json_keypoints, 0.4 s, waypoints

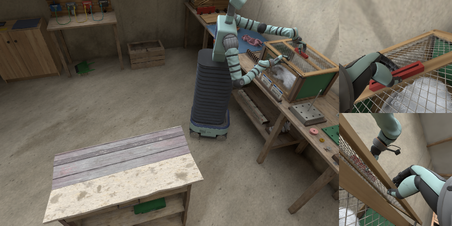R 524 -143 273, 94 13 -32, 31 6 95, 9, tips 13 26 104, 18 47 105, 3 47 105. L 666 -28 296, 23 -38 -90, -87 -50 -1, 16, tips 8 -26 104, 15 -54 106, 1 -56 106. Base. Camera -207 -1859 1241, -11 70 -71, 99 15 0
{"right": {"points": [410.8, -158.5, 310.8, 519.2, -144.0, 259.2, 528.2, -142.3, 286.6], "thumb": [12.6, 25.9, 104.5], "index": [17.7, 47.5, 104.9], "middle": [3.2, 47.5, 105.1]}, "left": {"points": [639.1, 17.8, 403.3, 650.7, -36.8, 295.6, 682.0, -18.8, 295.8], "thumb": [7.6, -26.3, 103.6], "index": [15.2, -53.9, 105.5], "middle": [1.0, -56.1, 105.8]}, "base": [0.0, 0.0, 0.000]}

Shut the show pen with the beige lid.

{"right": {"points": [411.0, -157.3, 294.8, 520.7, -142.8, 247.3, 527.0, -141.6, 266.2], "thumb": [13.7, 36.1, 101.5], "index": [17.3, 42.0, 103.0], "middle": [4.1, 44.7, 103.3]}, "left": {"points": [638.3, 18.9, 389.1, 656.5, -32.0, 281.4, 674.6, -21.6, 281.6], "thumb": [15.0, -56.2, 89.9], "index": [16.8, -31.0, 95.5], "middle": [1.8, -48.6, 102.8]}, "base": [0.1, -0.1, 0.000]}
